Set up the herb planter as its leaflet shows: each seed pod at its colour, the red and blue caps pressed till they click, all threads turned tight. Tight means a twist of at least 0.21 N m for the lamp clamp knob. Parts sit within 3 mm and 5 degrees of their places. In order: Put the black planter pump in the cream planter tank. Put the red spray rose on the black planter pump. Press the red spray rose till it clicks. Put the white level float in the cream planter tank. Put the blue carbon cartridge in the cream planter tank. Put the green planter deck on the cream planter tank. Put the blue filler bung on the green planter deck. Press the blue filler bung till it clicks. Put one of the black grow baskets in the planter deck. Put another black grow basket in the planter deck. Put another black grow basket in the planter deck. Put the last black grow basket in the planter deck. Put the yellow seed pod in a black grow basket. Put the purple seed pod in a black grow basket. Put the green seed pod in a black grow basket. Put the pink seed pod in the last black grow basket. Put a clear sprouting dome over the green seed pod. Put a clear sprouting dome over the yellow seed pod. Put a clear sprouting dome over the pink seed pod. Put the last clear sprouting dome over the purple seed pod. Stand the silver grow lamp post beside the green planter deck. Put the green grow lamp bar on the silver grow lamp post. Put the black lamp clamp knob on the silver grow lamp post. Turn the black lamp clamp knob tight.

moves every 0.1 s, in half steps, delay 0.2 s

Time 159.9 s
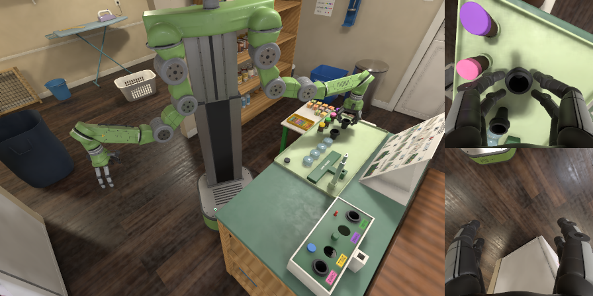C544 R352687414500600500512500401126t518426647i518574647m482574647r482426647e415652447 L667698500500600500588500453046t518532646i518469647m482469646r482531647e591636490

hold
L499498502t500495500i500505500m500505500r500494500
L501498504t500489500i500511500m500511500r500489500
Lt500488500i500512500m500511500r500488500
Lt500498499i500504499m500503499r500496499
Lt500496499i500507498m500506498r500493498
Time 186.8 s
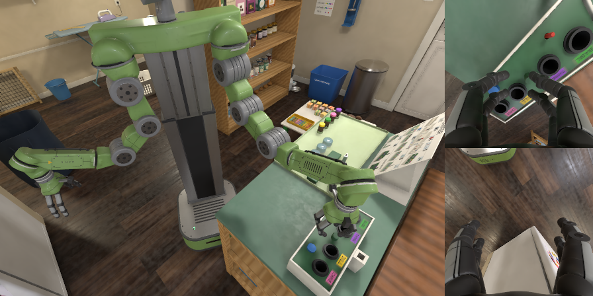C544 R316687380500600500512500401126t518426647i518574647m482574647r482426647e379652414 L577679340501600499600499497016t518517644i518485644m482484644r482516644e535638399

L514506610502484501500i500491503
L514504610502486501500t500503501m500496501r500504501
L514504612504486501500
L514506612504486501500
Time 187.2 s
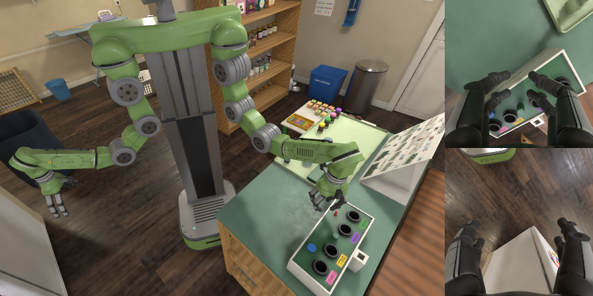C544 R316687380500600500512500401126t518426647i518574647m482574647r482426647e379652414 L579679363501600499600499508030t518524647i518477647m482477647r482523647e531644415

L516506611502486501500
L518504611502486501500
L522504610502486501500
L524506611502486501500
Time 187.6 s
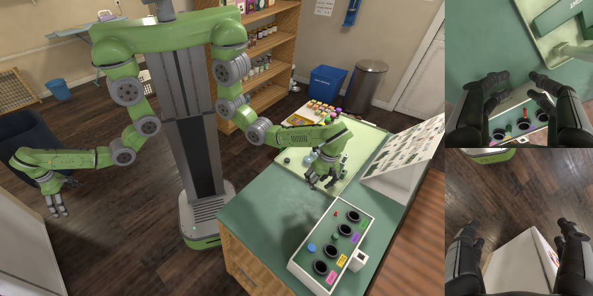C544 R316687380500600500512500401126t518426647i518574647m482574647r482426647e379652414 L582680384501600499598499517031t518524647i518477647m482477647r482523646e526646429

L528506610502484501500
L530506608502484501500
L534504607502486500500
L535504607502486500500
